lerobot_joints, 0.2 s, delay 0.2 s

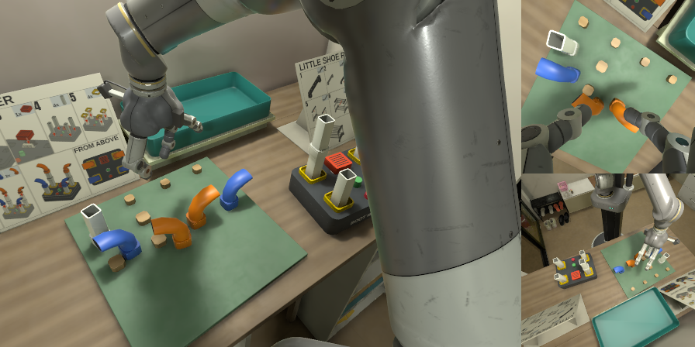R joints -39 29 12 92 -23 63 48, 463 455 230, 5 9 -99, 97 -22 3, 42, tips 0 -34 175, 30 120 161, 0 31 178, -30 124 157. Torso joints 843. Camera -29 191 706, 73 6 -69, 16 -98 8
{"j1.pos": -38.7, "j2.pos": 28.9, "j3.pos": 12.2, "j4.pos": 91.9, "j5.pos": -22.8, "j6.pos": 62.8, "j7.pos": 48.1, "grip.pos": 28, "thumb_x.pos": 0.0, "thumb_y.pos": -34.1, "thumb_z.pos": 175.5, "index_x.pos": 30.3, "index_y.pos": 120.4, "index_z.pos": 160.8, "middle_x.pos": 0.0, "middle_y.pos": 31.4, "middle_z.pos": 177.6, "ring_x.pos": -30.3, "ring_y.pos": 124.2, "ring_z.pos": 156.9, "t1.pos": 842.9}

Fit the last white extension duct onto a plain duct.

{"j1.pos": -49.0, "j2.pos": 34.3, "j3.pos": 9.9, "j4.pos": 87.7, "j5.pos": -22.5, "j6.pos": 59.6, "j7.pos": 68.0, "grip.pos": 28, "thumb_x.pos": 0.0, "thumb_y.pos": -34.2, "thumb_z.pos": 175.4, "index_x.pos": 30.3, "index_y.pos": 123.2, "index_z.pos": 158.0, "middle_x.pos": 0.0, "middle_y.pos": 31.2, "middle_z.pos": 177.6, "ring_x.pos": -30.3, "ring_y.pos": 123.8, "ring_z.pos": 157.2, "t1.pos": 842.8}
